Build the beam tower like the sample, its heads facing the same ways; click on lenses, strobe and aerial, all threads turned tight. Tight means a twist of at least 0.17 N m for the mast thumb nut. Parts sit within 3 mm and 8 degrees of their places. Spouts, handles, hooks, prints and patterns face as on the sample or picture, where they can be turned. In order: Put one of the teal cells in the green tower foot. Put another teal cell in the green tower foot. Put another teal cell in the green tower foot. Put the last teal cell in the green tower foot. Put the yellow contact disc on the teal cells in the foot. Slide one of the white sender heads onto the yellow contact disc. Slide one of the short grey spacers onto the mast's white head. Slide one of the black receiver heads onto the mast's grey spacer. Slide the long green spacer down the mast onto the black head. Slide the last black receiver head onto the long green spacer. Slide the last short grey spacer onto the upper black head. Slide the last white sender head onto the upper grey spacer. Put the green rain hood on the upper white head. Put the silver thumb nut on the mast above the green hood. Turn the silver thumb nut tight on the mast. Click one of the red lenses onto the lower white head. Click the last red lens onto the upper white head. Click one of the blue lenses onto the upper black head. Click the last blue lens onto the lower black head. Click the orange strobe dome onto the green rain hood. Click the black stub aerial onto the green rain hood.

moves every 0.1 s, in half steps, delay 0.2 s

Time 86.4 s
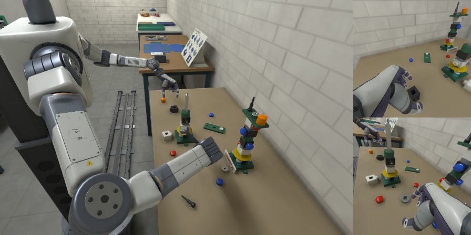C536 R527639381467592524559500581039t515510624i515584626m506543574r490540566l478539559e471578292 L493635499506584446400501490045t515495625i515412625m506457574r490460566l479461560e387590530

B491477553
B492481545
B493485536
B494489528
B496493519
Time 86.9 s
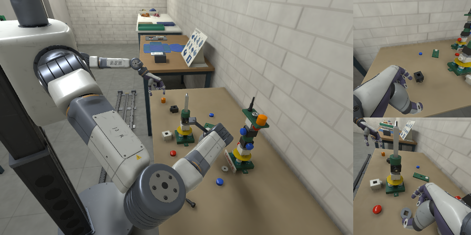C536 R530639396463592517541500591039t515510624i515584626m506543574r490540566l478539559e495578298 L473635505517584448405501470045t515495625i515412625m506457574r490460566l479461560e362590513

B498496510
hold
hold
hold
hold
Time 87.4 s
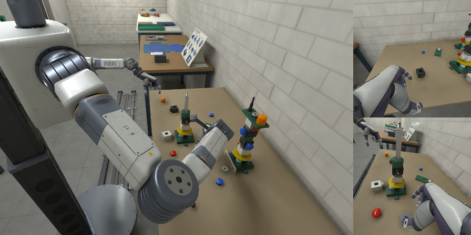C536 R530639400463592515537500593039t515510624i515584626m506543574r490540566l478539559e501578300 L467635505519584449406500466045t515495625i515412625m506457574r490460566l479461560e354590506

R500512494 L517504496
R501528490500502500500 L538508491
R501544487 L563514484
R501550487499502501500 L580518480500502500500
R500546492500502500500 L594522477
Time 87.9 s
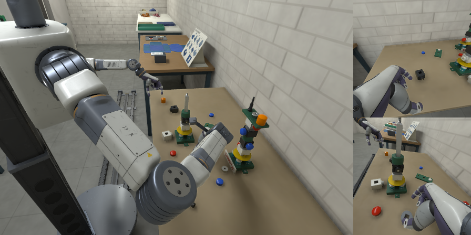C536 R530642398463592515537500593039t515510624i515584626m506543574r490540566l478539559e500579300 L472636504519584449406501466045t515495625i515412625m506457574r490460566l479461560e358592506

R500534497500502500500 L599524476500502500500
R500518500 L596526476
R503506500 L582526480
L549530487
L520532496
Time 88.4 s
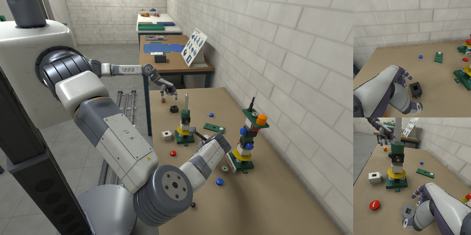C536 R530651397462591516538500592039t515510624i515584626m506543574r490540566l478539559e498583301 L496642498518583448405500467045t515495625i515412625m506457574r490460566l479461560e381597502

L501524501
L499510501500500500500
hold
hold
L500512500
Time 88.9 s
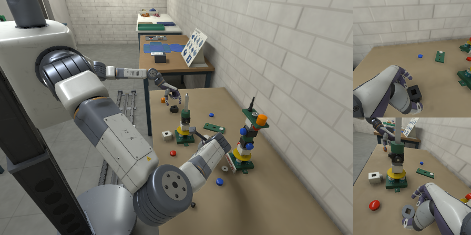C536 R530651397463591516538500592039t515510624i515584626m506543574r490540566l478539559e498584301 L500647497518584448405500468045t515495625i515412625m506457574r490460566l479461560e389599498

L499524501503502500500
L499536501
L501540501t500496500i500505500
L501538499
L500526500i500505500
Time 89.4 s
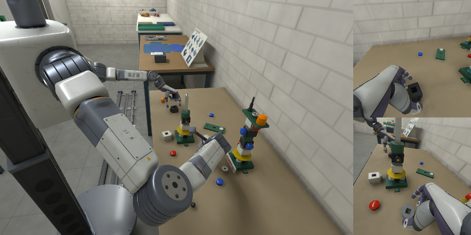C536 R530651397463591516538500592039t515510624i515584626m506543574r490540566l478539559e498584301 L500653498517584449405500468045t515495625i515412625m506457574r490460566l479461560e390600497

L500512500t500497500i500505500
L500504500t500497500i500505500
Lt500497500i500505500
Lt500496500i500505500
Li500505500
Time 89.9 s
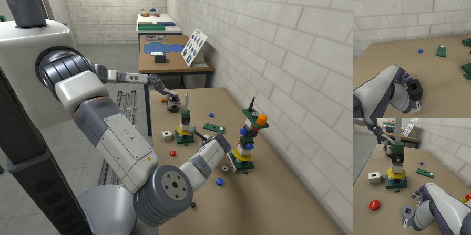C536 R530651397463591516538500592039t515510624i515584626m506543574r490540566l478539559e498584301 L501657498517584449405501468035t515489625i515421625m506457574r490460566l479461560e391602494

Lt500501500i500501500
Lt501493499i501508499m500500499r500500499l500500499
L500496500t501484498i501515497m500500497r500500497l501500497
L500478500t502477496i502521495
L501456496m500500497r500500497l501499497e490484520
L507436474500502500500t502477496i503522495m500500497r500500497l501499497
L512424451500504500500t501477496m500500497
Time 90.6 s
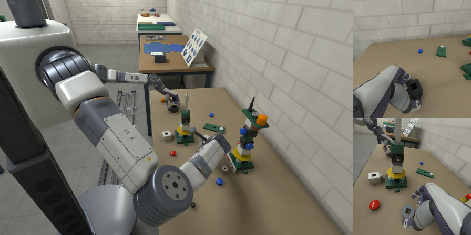C536 R530651397462591516538500592039t515510624i515584626m506543574r490540566l478539559e498584301 L500656498517584449405500468031t515487624i515425625m506457572r490460564l479461558e391602495

L516414431500506500500m500500497r500500497l500500498
L517414427500506500500m500500497r500500497l500500498
L519412423500506500500
L519414423499506501500m500500497r500499498l500499498
L520414421499506501500
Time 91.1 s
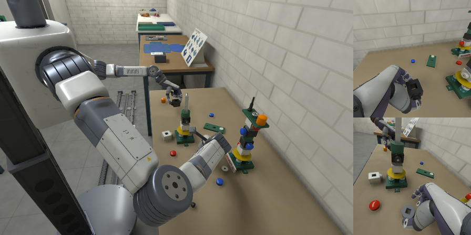C536 R530651397462591516538500592039t515510624i515584626m506543574r490540566l478539559e498584301 L503636485516584449404501471030t514486624i515425625m506456567r490460559l479460554e390597499

L519414423500506500500
L518414420499506499500t502477496m500499498r499499499l500499499
L518414420499506499500e548472497
L520414421500506500500
L520414421500508500500m500499499r500499499
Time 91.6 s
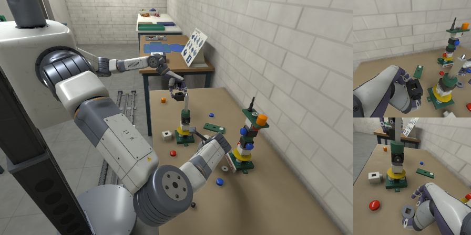C536 R530651397463591516538500592039t515510624i515584626m506543574r490540566l478539559e498584301 L508614464513584448403500476030t514486624i515425625m506456564r490459557l479459552e398593499

L518414420499508501500
L518416420499506501500
L517422424500506500500
L516434431
L510472456
